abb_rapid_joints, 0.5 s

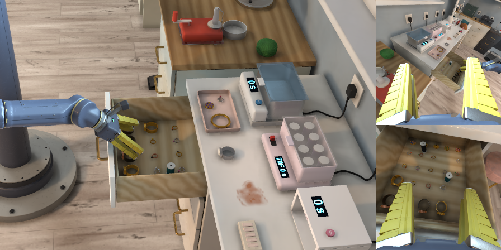R joints 13 49 -38 94 35 -33 -146, 609 -374 134, 74 21 -64, 27 -96 0, 104. L joints 47 45 -49 119 70 -50 -134, 632 103 492, 59 -72 -38, -63 -70 34, 110. Camera 775 -1660 1478, 0 72 -70, 99 8 8
T_ROB_R: MoveAbsJ [12.8,48.6,-38.3,93.8,35.4,-33.0,-145.7], vmax, fine, tool0;
T_ROB_R: g_MoveTo 103.9;
T_ROB_L: MoveAbsJ [47.5,45.4,-48.6,118.7,70.0,-50.0,-134.3], vmax, fine, tool0;
T_ROB_L: g_MoveTo 110.1;

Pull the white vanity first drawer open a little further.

T_ROB_R: MoveAbsJ [6.7,49.5,-35.1,96.1,32.2,-30.9,-145.4], vmax, fine, tool0;
T_ROB_R: g_MoveTo 52.1;
T_ROB_L: MoveAbsJ [47.5,45.3,-48.6,118.7,69.9,-50.0,-134.3], vmax, fine, tool0;
T_ROB_L: g_MoveTo 110.2;
